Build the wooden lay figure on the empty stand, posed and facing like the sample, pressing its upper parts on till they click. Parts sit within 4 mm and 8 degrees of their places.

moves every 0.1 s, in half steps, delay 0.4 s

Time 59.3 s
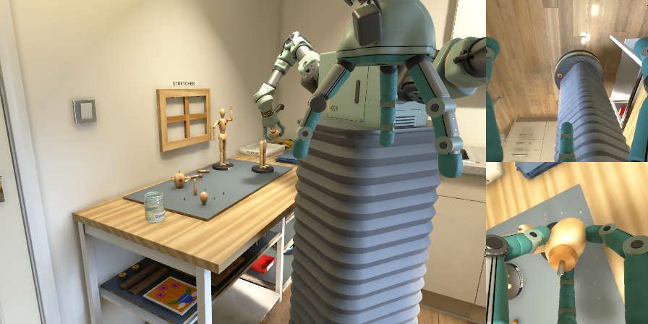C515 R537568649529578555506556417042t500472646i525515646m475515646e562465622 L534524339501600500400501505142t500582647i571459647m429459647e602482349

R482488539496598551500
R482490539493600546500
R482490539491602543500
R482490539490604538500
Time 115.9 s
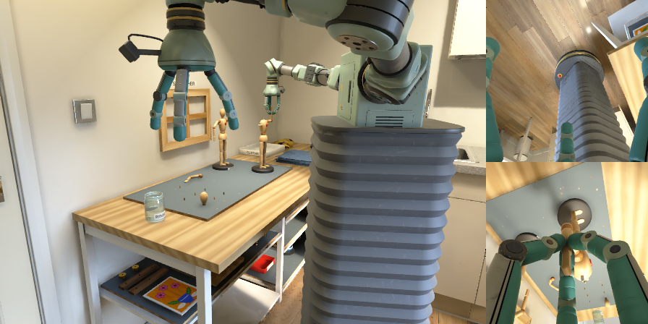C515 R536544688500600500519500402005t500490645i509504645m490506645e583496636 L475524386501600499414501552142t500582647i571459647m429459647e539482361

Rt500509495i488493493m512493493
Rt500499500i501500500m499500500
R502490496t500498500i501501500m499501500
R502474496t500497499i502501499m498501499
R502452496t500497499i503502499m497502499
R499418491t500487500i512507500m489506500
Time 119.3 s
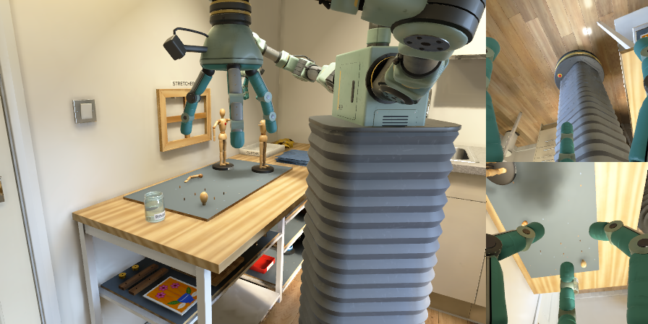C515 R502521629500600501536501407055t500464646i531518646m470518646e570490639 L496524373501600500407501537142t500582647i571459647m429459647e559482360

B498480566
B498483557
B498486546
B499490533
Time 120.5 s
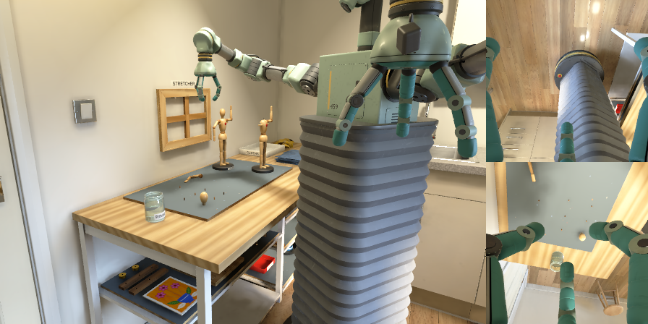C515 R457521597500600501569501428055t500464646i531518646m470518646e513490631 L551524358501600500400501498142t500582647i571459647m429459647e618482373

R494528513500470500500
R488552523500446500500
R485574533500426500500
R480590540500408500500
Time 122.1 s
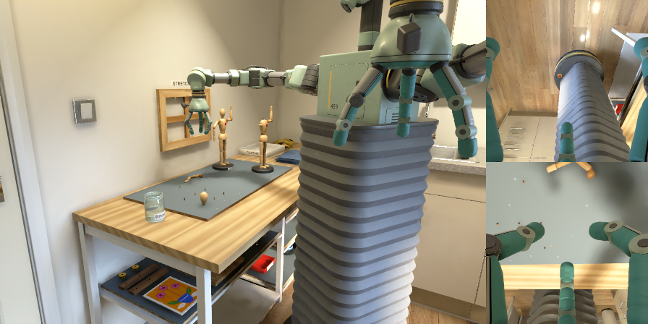C515 R446563615501600500580499560055t500464646i531518646m469518646e514500633 L551523359501600500400501498142t500582647i571459647m429459647e618482373

R474604546498392501500e447522455
R474604546501392502500
R474602546501394502500
R476604542501400502500
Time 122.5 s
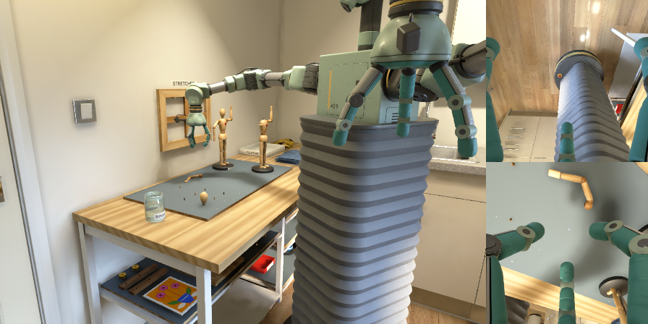C515 R442580622501600500535500594055t500464646i531518646m469518646e509502629 L551523359501600500400501498142t500582647i571459647m429459647e618482372

R481604537499410503500
R486592527499434503500
R493576516499460503500
R500548507501480502500
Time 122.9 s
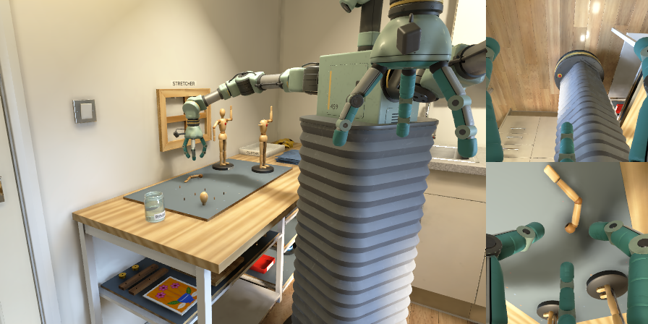C515 R437596629501600500481500598055t500464646i531518646m469518646e501508621 L551524359501600500400501498142t500582647i571459647m429459647e618482373

hold
hold
hold
hold
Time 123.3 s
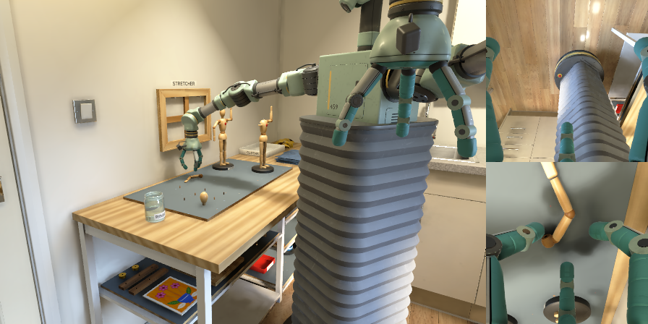C515 R435608632500600500455500589055t500464646i531518646m469518646e496517614 L551524359501600500400501498142t500582647i571459647m429459647e618482373

hold
R503506498502500503500t500505500i496498500m504498500
R502516496501500506500
R505528497501500506500t500505500i496498500
R503536498t500505500i496498500m503498500
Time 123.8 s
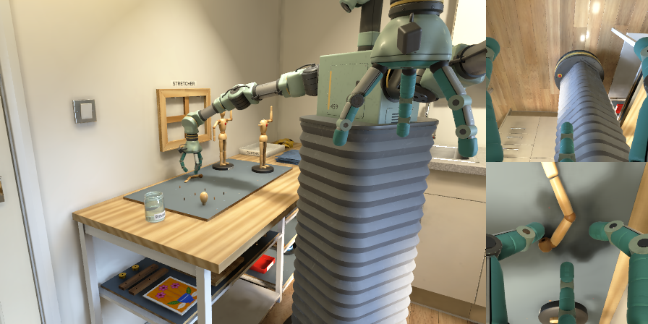C515 R435611632500600500452500588055t500464646i531518646m469518646e495520612 L551523359501600500400501498142t500582647i571459647m429459647e618482373

R503534498t500505500i496498500m503498500
R502528499501500502500t500505500i496498500m503498500
Rt500505500i496498500m503498500
Rt500505500i496498500m503498500
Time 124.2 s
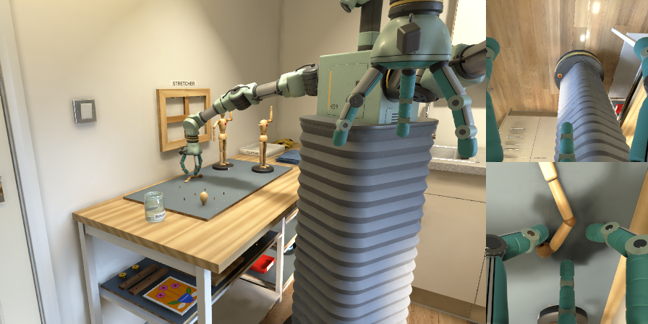C515 R435614632498600501452498588045t500470646i527515646m473516646e496522613 L551524359501600500400501498142t500582647i571459647m429459647e618482373

R503500498t500505500i496498500m503498500
Rt500505500i496498500m503498500
Rt500505500i496498500m504498500
Rt500505500i496498500
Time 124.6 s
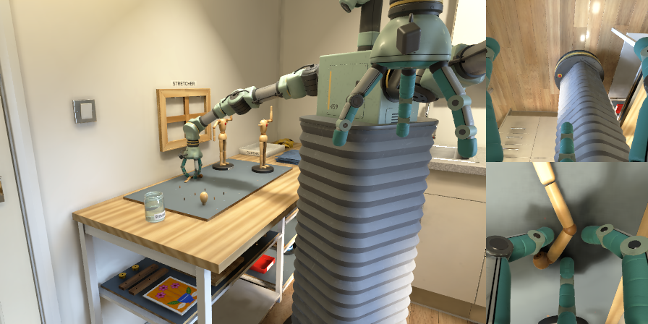C515 R435618632497600501453497588035t500476646i522513646m477514646e495526610 L551524359501600500400501498142t500582647i571459647m429459647e618482373

Rt500505500i496497500m504498500
Rt500506500i496497500
Rt500501499i496497500m504498500
Ri499499500m504497500
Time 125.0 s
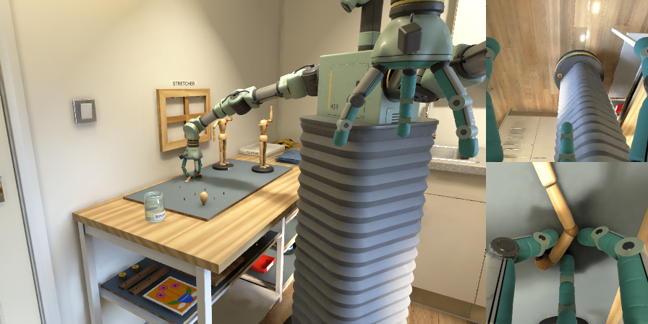C515 R435618632497600501453498588026t500481647i518511646m480511646e495526610 L551524358501600500400501498142t500582647i571459647m429459647e618482373

Rm504497500
R503496501m504497500
R503480501t500501500m505497500
R506460499m505496500
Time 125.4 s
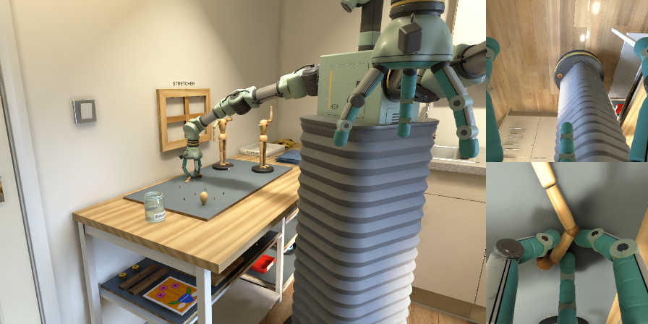C515 R435618632497600501452497588020t500482647i515509647m484510647e495526610 L551524358501600500400501498142t500582647i571459647m429459647e618482373

R515430493t500504499i495497498m503497498
R528408485t500508496i491494495m506495495
R551402472t500510496i490494495m507495495
R571406459t500509496i495495497m506494496
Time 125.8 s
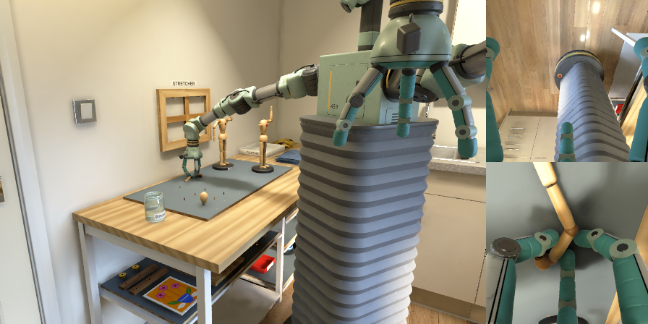C515 R435617632497600502452497588018t500481647i515509647m488508648e496524612 L551524359501600500400501498142t500582647i571459647m429459647e618482373

R587414447t500510496i498495499
R597416439t500509496i499495499m503493497
R598420438m503492497
R595422440
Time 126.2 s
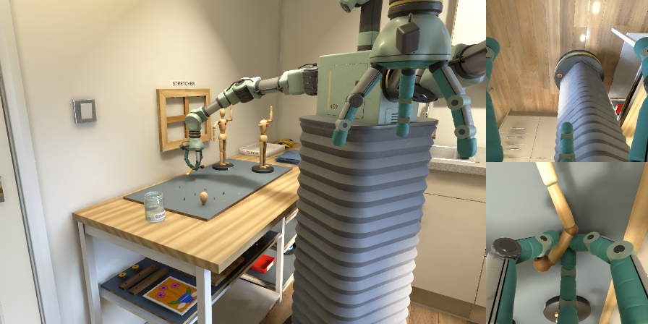C515 R440603629497600502453497588010t500483647i508507644m491508645e504510624 L551523359501600500400501498142t500582647i571459647m429459647e618482373

R582432450i500494499
R565444461
R543462474m502492497
hold
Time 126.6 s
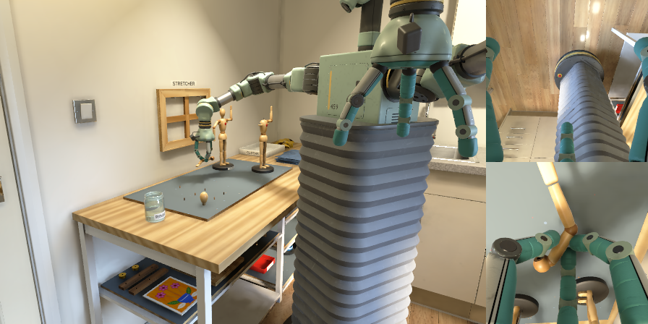C515 R455591620497600501453497588010t500483647i508507645m491507645e520505637 L551523359501600500400501498142t500582647i571459647m429459647e618482373

hold
Ri501495499m501492497
hold
hold
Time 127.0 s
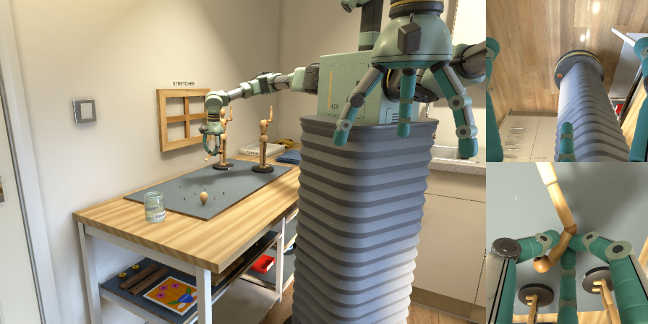C515 R463585615497600501452497588010t500482647i509506645m491507645e527506641 L551524359501600500400501498142t500582647i571459647m429459647e617482373

hold
B501502496
B504506486
B509510473
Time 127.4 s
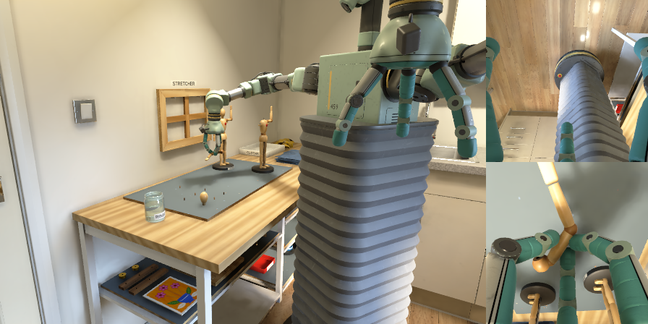C515 R463584615497600501452497588010t500482647i509506645m491506645e527506641 L551524359501600500400501498142t500582647i571459647m429459647e617482373

B513515461
B516519451
B519522442
B523525433
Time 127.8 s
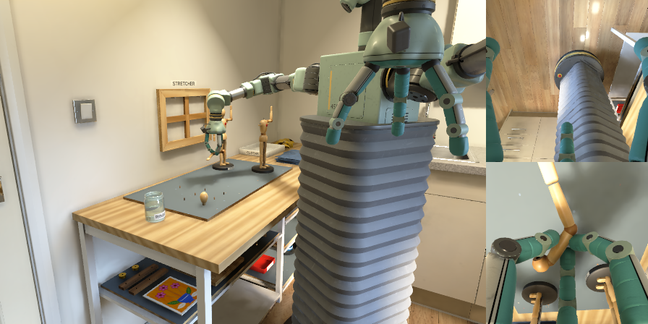C515 R467584619497600501456498590010t500482647i509506645m491506645e532506641 L545523359500600499400500502142t500582647i571459647m429459647e611482369

B525528427
B526529422
B527530419
B528530418
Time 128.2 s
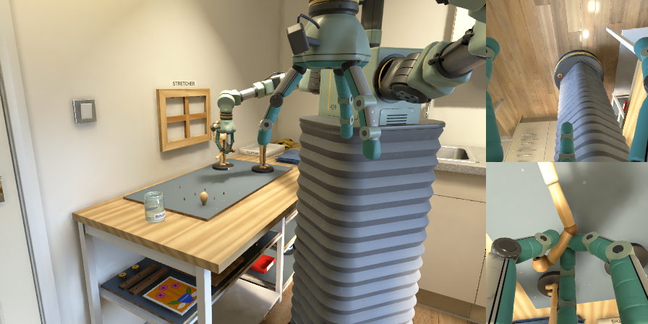C515 R481584627497600502471497596010t500482647i509506645m491506645e549506639 L517524358501600500402501518142t500582647i571459647m429459647e584482358

B528530419
B527529422
B525527427
B522524434
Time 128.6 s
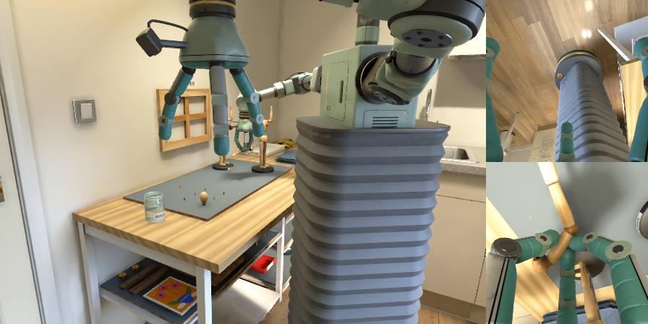C515 R502584635498600502491497600010t500482647i509506645m491506645e568506635 L483524364501600500407501537142t500582647i571459647m429459647e554482352

B519521442
B515518451
B512515462
B508510474
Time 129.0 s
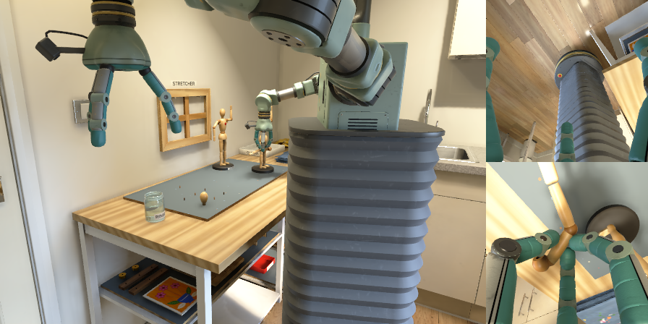C515 R527584638499600503515497599010t500482647i509506645m491506645e595506621 L443524380501600500419501558142t500582647i571459647m429459647e505482352

B504505487
hold
hold
hold
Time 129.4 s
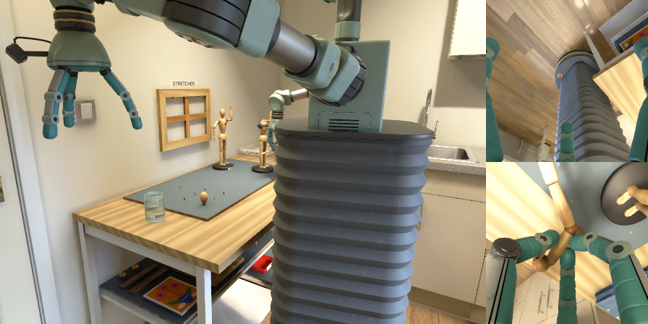C515 R540584638499600503526497596010t500482647i509506645m491506645e605506612 L427524391500600499426501567142t500582647i571459647m429459647e485482356

hold
hold
hold
hold
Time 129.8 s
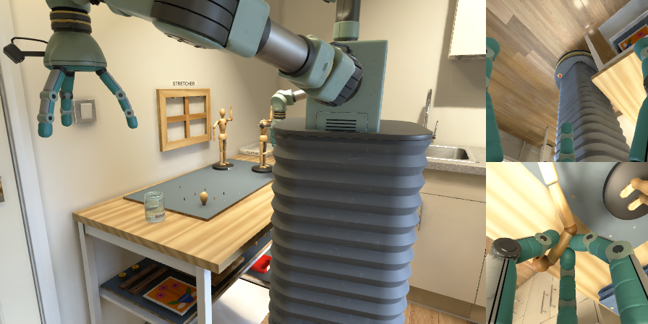C515 R542584638499600503527497596010t500482647i509506645m491506645e606506612 L427523392500600499427501568142t500582647i571459647m429459647e484482356

hold
hold
R504490500499512505500
R504482500496528512500
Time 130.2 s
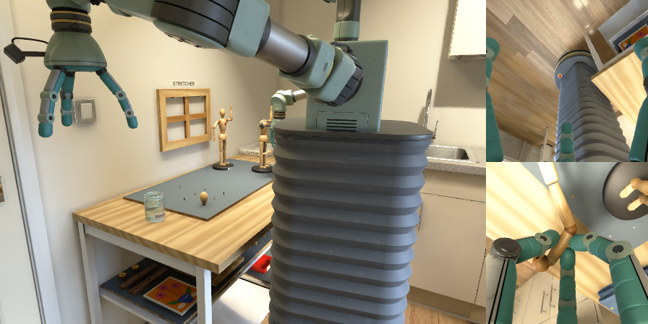C515 R541584638499600503527497596010t500482647i509506645m491506645e606506612 L426524392500600499427501568142t500582647i571459647m429459647e484482356

R505470501492552521500
R508460502490570530500
R513454502487586533500
R513448502485594537500e570528465
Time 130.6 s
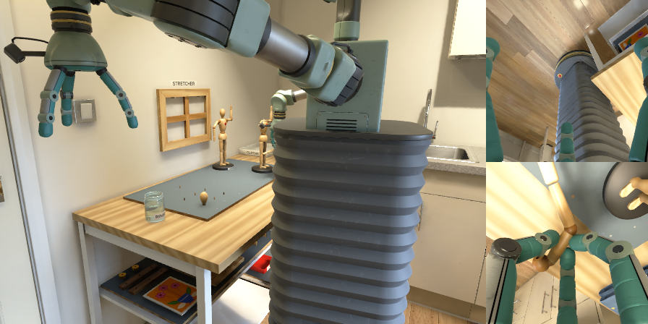C515 R542584638497600502531499595010t500482647i509506645m491506645e607506612 L426523392500600499427501568142t500582647i571459647m429459647e484482356

R514446501482596539500
R513446502477598539500
R513448502473596540500
R513448502468596540500e556546457
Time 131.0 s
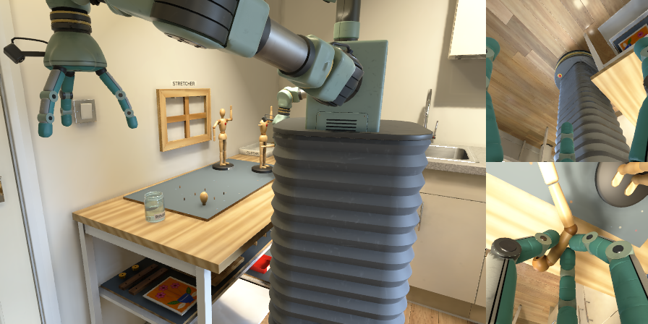C515 R542578639482598501565511575010t500482647i509506645m491506645e616508608 L426524392500600499427501568142t500582647i571459647m429459647e484482356

R513448502464594541500e550550458
R513448502460592543500e544556457
R513448502456588543500e538556458
R513448502452586545500e534560456
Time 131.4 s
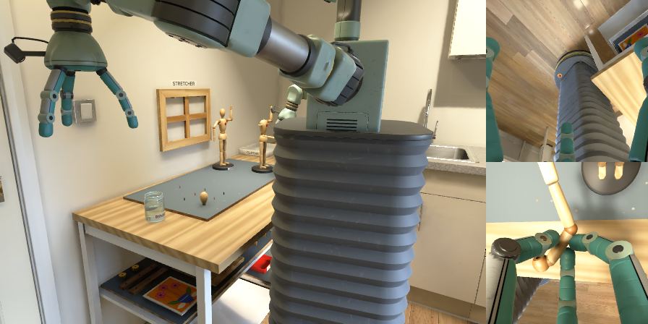C515 R543570639463593502588535532010t500482647i509506645m491506645e626514602 L426524392500600499427501568142t500582647i571459647m429459647e484482356

R513446502450584544500e528562457
R513448502446584546500e522562459
R513448502441580545500e516566460
R510450501437576547500e508566463
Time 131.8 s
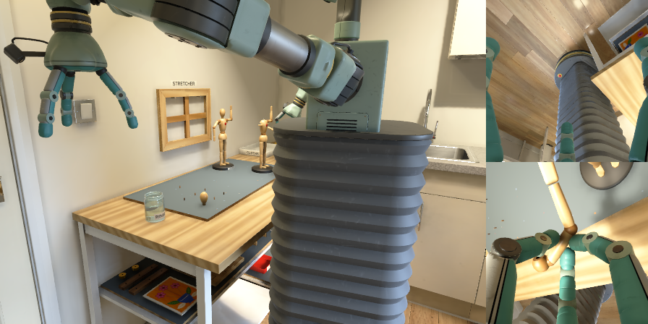C515 R544562640445583505581555480010t500482647i509506645m491506645e633522595 L426523392500600499427501568142t500582647i571459647m429459647e484482356

R507454503433570547500e498566469
R499460505429566550500e489566474 L502498499
R486470511427564549500e479570480
R473480514425562550500e467574485
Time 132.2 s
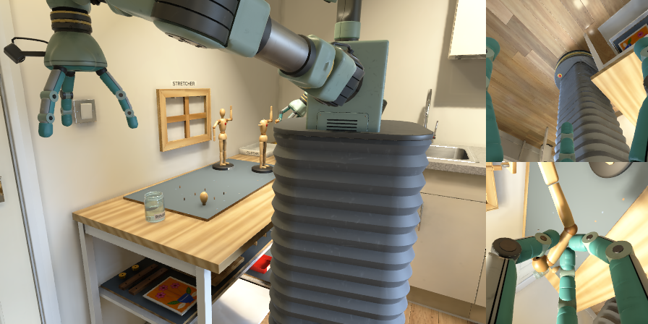C515 R546554640430570509549557434010t500482647i509506645m491506645e636532589 L426524392500600499427501568142t500582647i571459647m429459647e484482356

R463486516425560550500e458578485
R458488516425560550500e452580482
R456490517424556553500e452574482
R455490518424552555500e468554482
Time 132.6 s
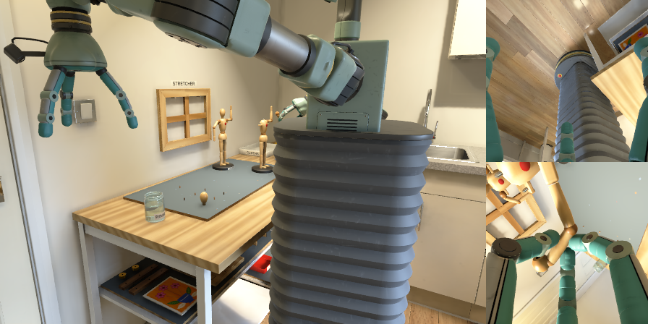C515 R544549642417555512508533406010t500482647i509506645m491506645e634542585 L426524392500600499427501568142t500582647i571459647m429459647e484482356

R455492518423550558500e486532485
R456492517421548559500e499516487
R456492517421548559500e503510489
R453496519425546557500e496510493
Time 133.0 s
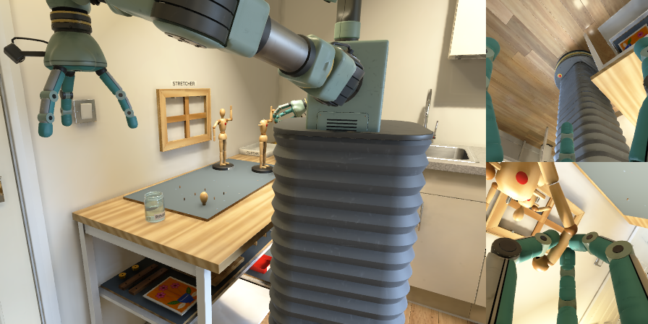C515 R538547645411541518479497402010t500482647i509506645m491506645e629551583 L426524392500600499427501568142t500582647i571459647m429459647e484482356

R442514523436538548500e486504508
R430534528452528536500t500511495m501493498e473502521
R433544529471518522500e467502527
R444544524
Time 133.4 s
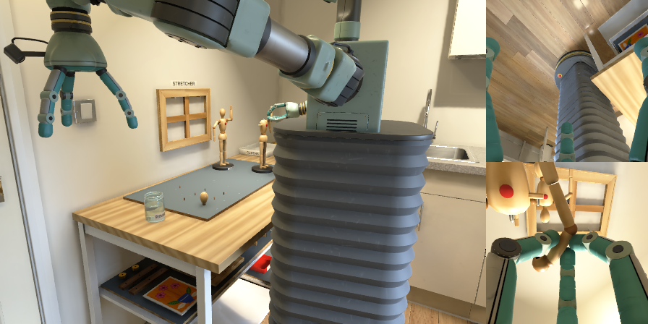C515 R529546648407521531463446425010t500482647i509506645m491506645e628556580 L426524392500600499427501568142t500582647i571459647m429459647e484482356

R467530515
R485516507
hold
hold
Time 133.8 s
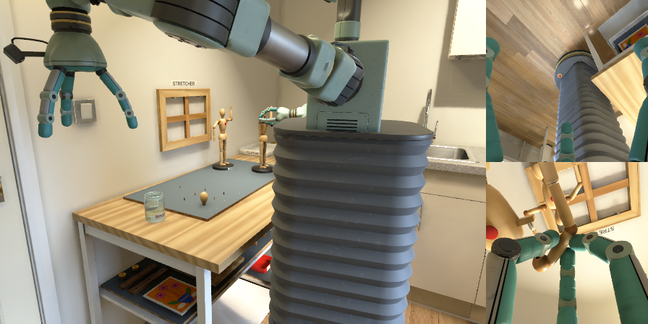C515 R519551652409515538464426443010t500482647i509506645m491506645e624556583 L426524392500600499427501568142t500582647i571459647m429459647e484482356

R502498499
hold
hold
hold
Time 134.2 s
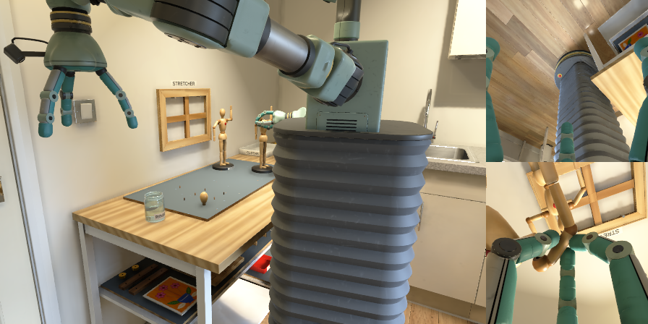C515 R517553653409514539464426444010t500482647i509506645m491506645e622557584 L426524392500600499427501568142t500582647i571459647m429459647e484482356

R503498501
hold
R503498501
hold
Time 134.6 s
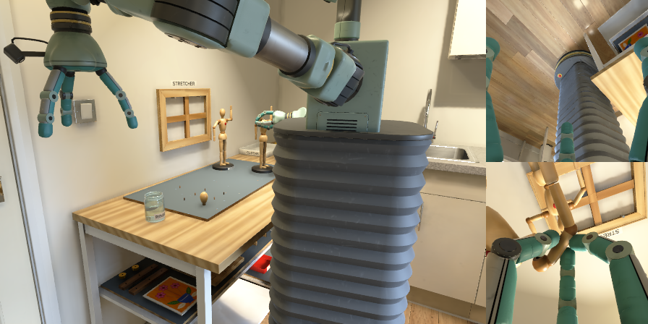C515 R517553653409514539464426444010t500482647i509506645m491506645e622557584 L426524392500600499427501568142t500582647i571459647m429459647e484482356

hold
R503504501498498501500
R502510499
R502514499499498503500
R502518499
R502518499
R502516499e499502498
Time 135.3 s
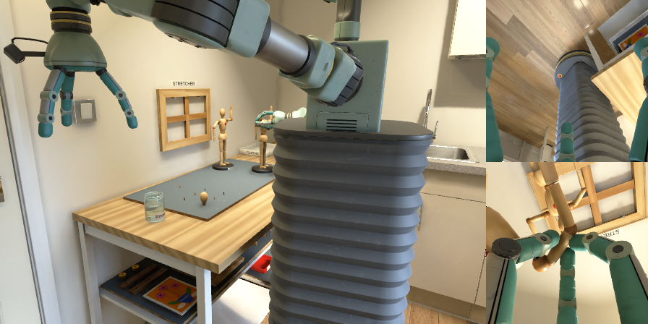C515 R517554654409514539464425444010t500482647i509506645m491506645e622557584 L426524392500600499427501568142t500582647i571459647m429459647e484482356

R502510499
hold
hold
hold
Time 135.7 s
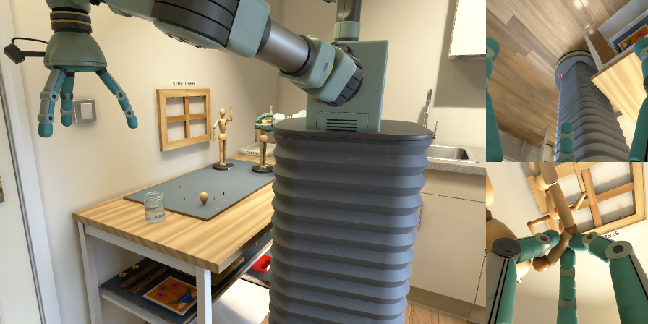C515 R517557654408513538466425444010t500482647i509506645m491506645e621559583 L426524392500600499427501568142t500582647i571459647m429459647e484482356

hold
Rt500505498i501497500m501496499
Rt500499500i499500500m501500500
R503498498t500499500i501501500m499501500
Rt500498500i503501500m497501500
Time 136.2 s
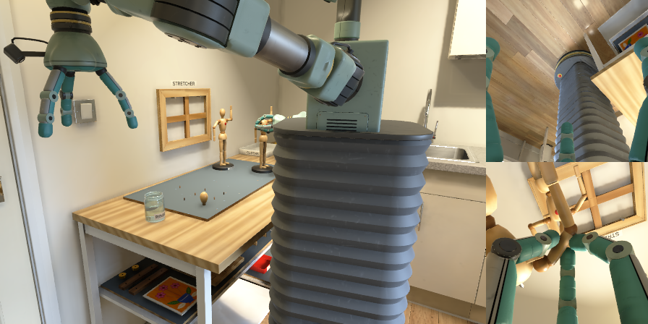C515 R517558654408514538466425444011t500482647i509506645m491506645e621559583 L426524392500600499427501568142t500582647i571459647m429459647e484482356

Rt500497500i504502500m495501500
Rt500493500i510505501m489505501
Rt500492499i511505501m489505501
Rt500496499i509504501
